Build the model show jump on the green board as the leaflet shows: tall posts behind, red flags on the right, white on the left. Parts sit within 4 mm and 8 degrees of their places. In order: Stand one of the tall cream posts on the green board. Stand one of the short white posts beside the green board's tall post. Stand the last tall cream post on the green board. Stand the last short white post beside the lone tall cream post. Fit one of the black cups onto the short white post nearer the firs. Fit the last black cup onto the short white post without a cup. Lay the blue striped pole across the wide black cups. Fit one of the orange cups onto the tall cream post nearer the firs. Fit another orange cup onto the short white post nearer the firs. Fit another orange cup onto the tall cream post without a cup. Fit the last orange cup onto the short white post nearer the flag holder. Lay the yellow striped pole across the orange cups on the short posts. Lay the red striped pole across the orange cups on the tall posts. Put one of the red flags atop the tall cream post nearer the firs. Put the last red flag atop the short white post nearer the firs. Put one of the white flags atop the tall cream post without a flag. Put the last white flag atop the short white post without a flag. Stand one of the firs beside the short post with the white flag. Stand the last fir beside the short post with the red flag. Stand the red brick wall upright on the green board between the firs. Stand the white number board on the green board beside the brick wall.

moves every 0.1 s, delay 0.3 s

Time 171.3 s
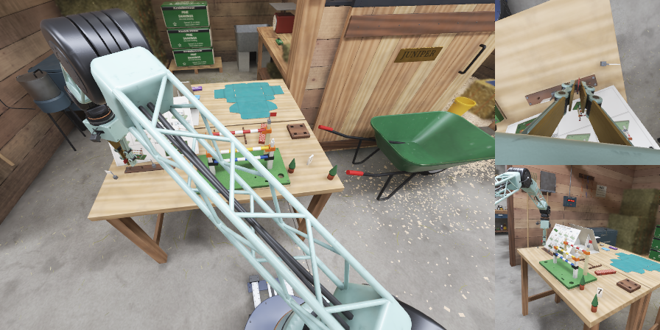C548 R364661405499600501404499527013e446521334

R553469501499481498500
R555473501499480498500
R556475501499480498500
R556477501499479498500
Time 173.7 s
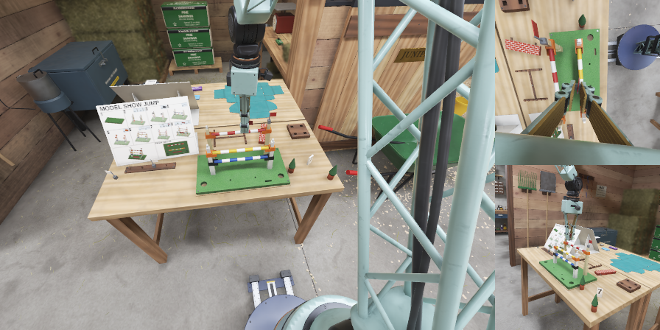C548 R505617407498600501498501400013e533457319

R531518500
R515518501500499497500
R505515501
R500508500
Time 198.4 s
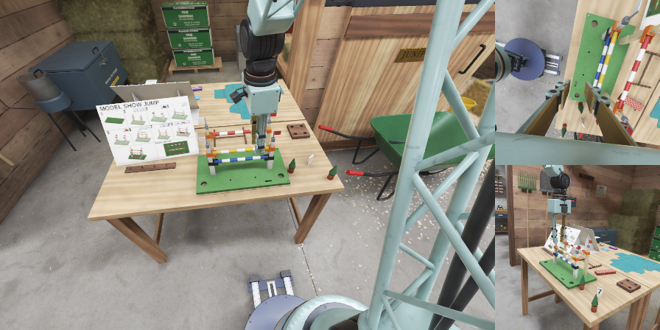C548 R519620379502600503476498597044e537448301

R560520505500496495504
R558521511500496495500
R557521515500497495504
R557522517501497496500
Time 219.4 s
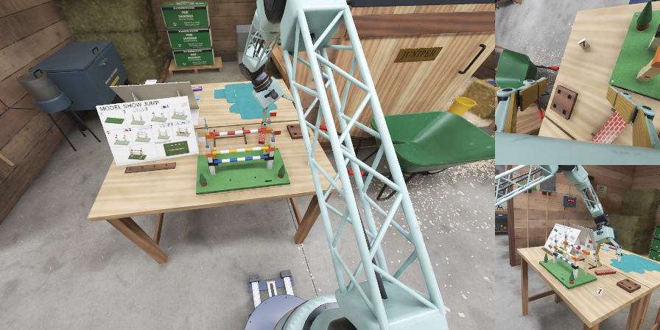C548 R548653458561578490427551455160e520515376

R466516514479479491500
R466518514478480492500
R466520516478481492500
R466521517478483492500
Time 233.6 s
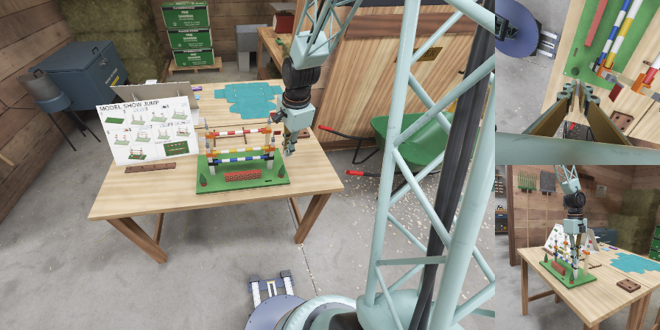C548 R536643392507599508473494596007e542459323

R483544490500507502500
R491539494500504501500
R497527497
R499518499
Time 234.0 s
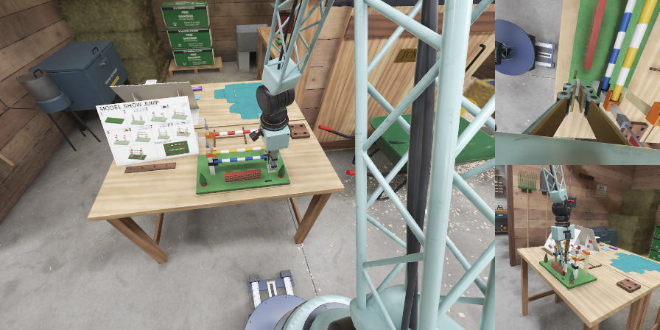C548 R525659386508599509485492599007e531466332

R500508500
R500503500
hold
hold
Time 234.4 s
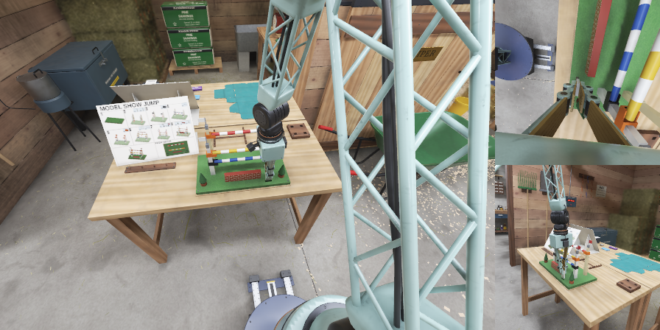C548 R525666386507599509486492599007e529471339

R500502500
R500503499
R500504500
R500503500
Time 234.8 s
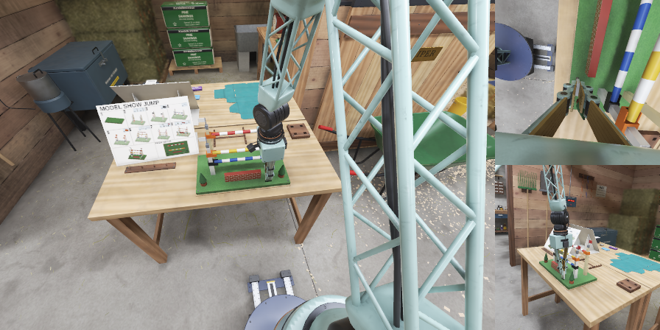C548 R525666386507599509486492599007e529471339

R500503499
R500501497
R500501497
R500501498
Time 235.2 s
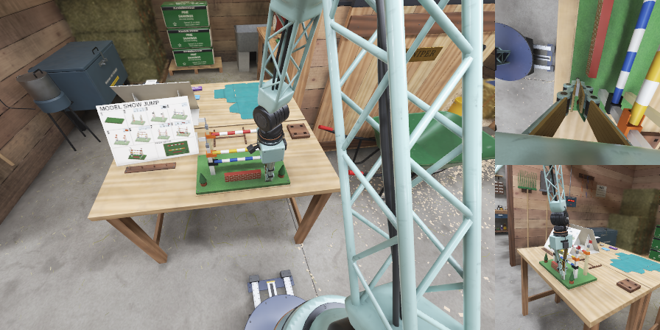C548 R525667385507599509486492599006e529472340

hold
R499501499
R498501499
R497501500
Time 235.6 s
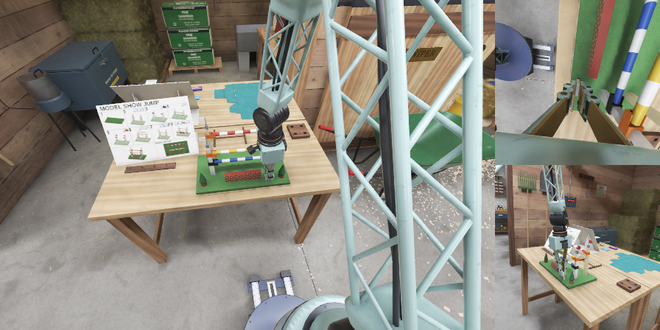C548 R525668385507599510486491599006e528472340

R498502500
R499504500
hold
hold
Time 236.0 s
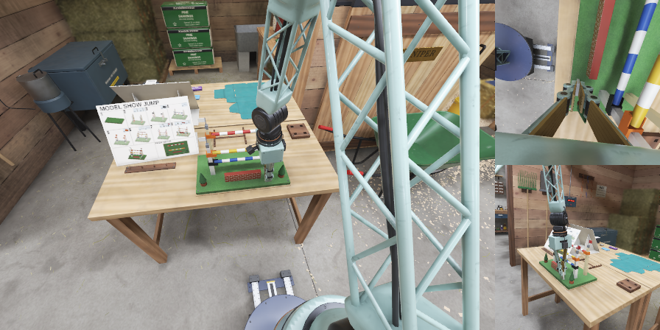C548 R524668385508599509486492599007e527472340

hold
R502503501498501502500
R503504502495500504500
R503506503495500505500
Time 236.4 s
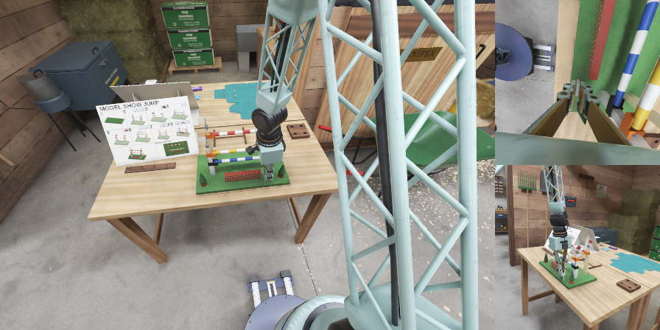C548 R524669385507599509486492599006e527473341

R502506502496500504500
R502506501498500503500
R501505501498500502500
R500503501
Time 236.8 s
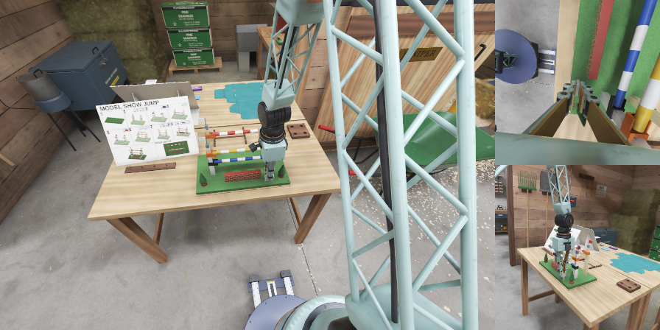C548 R525671386501600501487499599007e532475345

hold
hold
R500502500500500500517
hold
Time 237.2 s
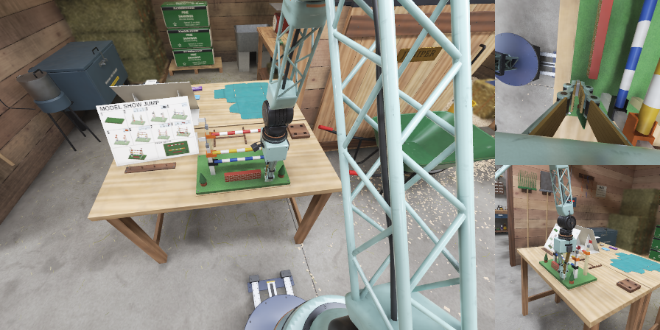C548 R525672386500600500487500599006e533477346

hold
hold
R500496500
R500488500
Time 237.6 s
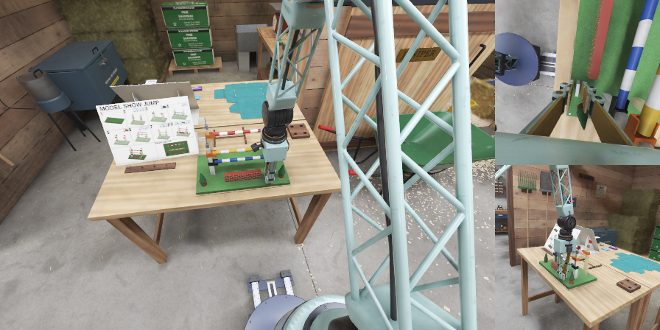C548 R525672386500600500487500599024e533477347

R500479499
R501471497
R502465490500500500509
R503458476
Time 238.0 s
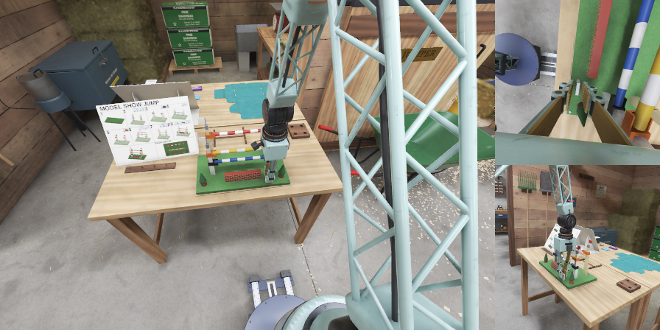C548 R525668386500600500487500599024e534473343

R504455464500500500514
R505459459
R506467461
R504477470
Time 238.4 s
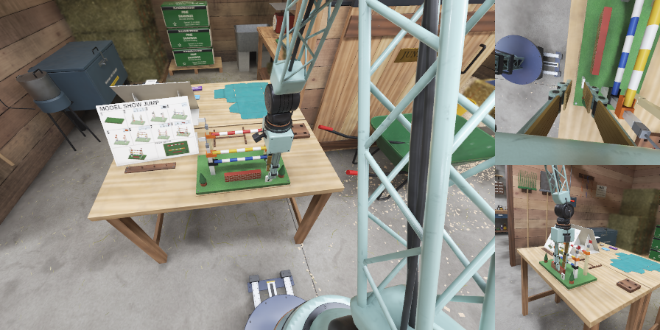C548 R526651377500600501487499599038e537460325

R502487481
R501495492
hold
R500500500
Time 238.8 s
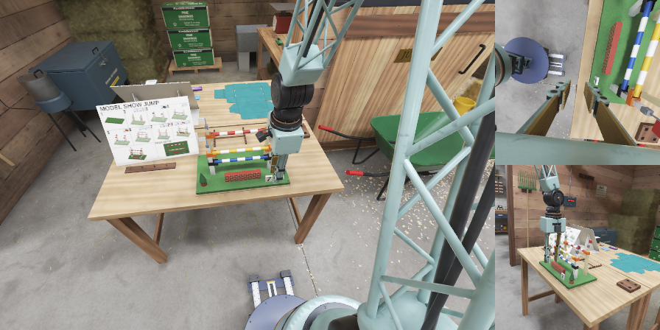C548 R528640364500600502487498599038e539451309

hold
hold
hold
hold
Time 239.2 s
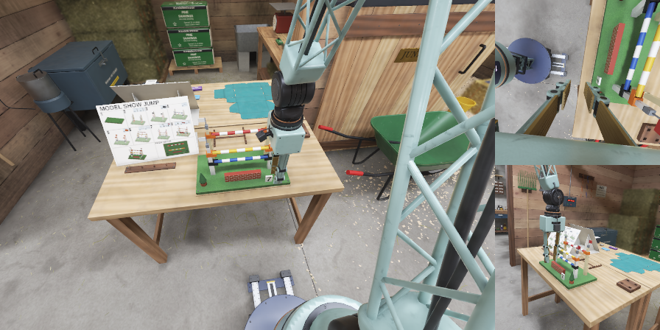C548 R528640364500600501487500599038e539451309

hold
hold
hold
hold
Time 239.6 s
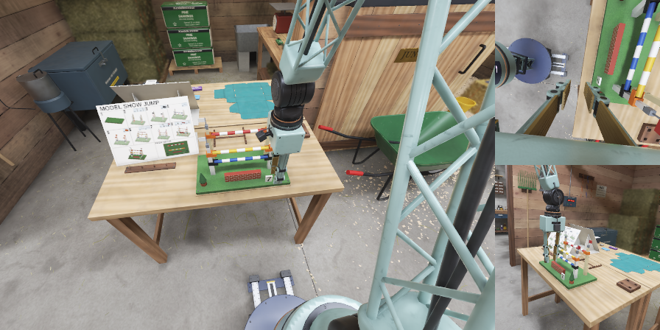C548 R528640364500600500487500599038e539451309

hold
hold
hold
hold
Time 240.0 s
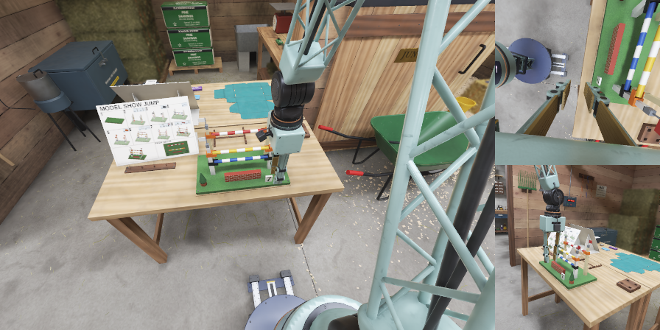C548 R528640364500600500487500599038e539451309

done
